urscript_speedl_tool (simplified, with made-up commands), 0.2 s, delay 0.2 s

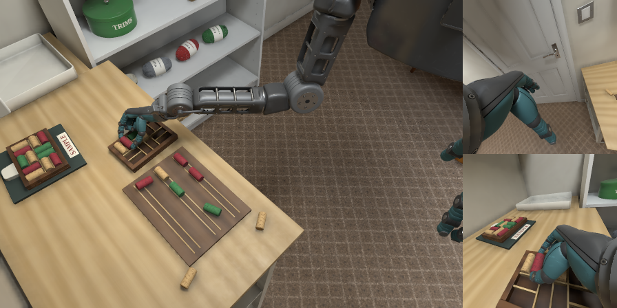R -323 782 608, -46 73 -50, -74 -2 67, 29, tips 14 15 124, 15 72 125, 6 45 63, -10 43 56. L 275 363 201, -12 99 1, 35 3 94, 96, tips 15 12 123, 21 -106 124, 4 -106 125, -13 -107 122. Base. Camera 817, 0 82 58, 100 1 0

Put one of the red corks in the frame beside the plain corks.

right: speedl(in_tool([0.000, 0.000, 0.000, 0.00, 0.00, 0.00]), a=5)
right: rq_move(128)
right: set_thumb([0.005, -0.039, 0.000])
right: set_index([-0.001, 0.059, 0.000])
right: set_middle([0.000, -0.005, 0.030])
right: set_ring([0.000, -0.005, 0.025])
left: speedl(in_tool([0.000, 0.000, 0.000, 0.00, 0.00, 0.00]), a=5)
left: rq_move(0)
left: set_thumb([0.000, 0.000, 0.000])
left: set_index([0.000, 0.000, 0.000])
left: set_middle([0.000, 0.000, 0.000])
left: set_ring([0.000, 0.000, 0.000])
set_base([0.000, 0.000, 0.00])
